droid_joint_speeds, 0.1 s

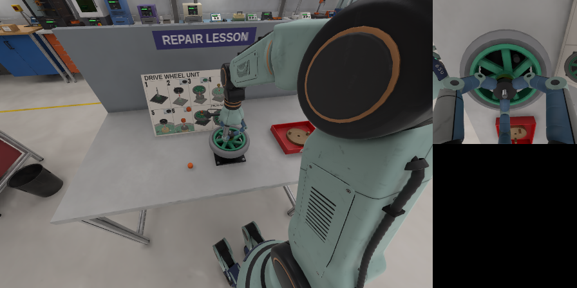R joints 10 5 104 2 61 40, 413 -72 116, 0 0 -100, 62 -78 0, 29, tips 0 -23 131, 20 10 131, -20 11 131. Torso joints 158. Base. Camera 51 175 556, 59 -30 -75, -45 -89 0

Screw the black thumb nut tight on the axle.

[0.00, 0.00, 0.00, 0.01, 0.00, 2.28, 0.89, 0.000, 0.000, 0.000, 0.000, 0.000, 0.000, 0.000, 0.000, 0.000, 0.000, 0.000, 0.000, 0.00]
